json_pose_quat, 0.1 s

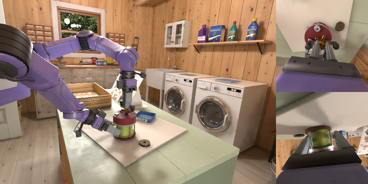R 492 203 51, 66 49 -56, -60 80 0, 79. L 552 209 170, 0 0 -100, 52 -85 0, 20. Base. Camera 651 -466 394, -7 97 -23, 100 8 4
{"right": {"position": [0.492, 0.203, 0.051], "rotation": [0.444, -0.279, 0.839, 0.147], "gripper": 0.079}, "left": {"position": [0.552, 0.209, 0.170], "rotation": [0.001, 0.962, 0.272, -0.002], "gripper": 0.020}, "base": [0.000, 0.000, 0.000]}

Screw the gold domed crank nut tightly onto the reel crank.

{"right": {"rotation": [0.444, -0.278, 0.839, 0.147], "gripper": 0.070}, "left": {"rotation": [0.003, 0.998, -0.056, 0.002], "gripper": 0.000}}
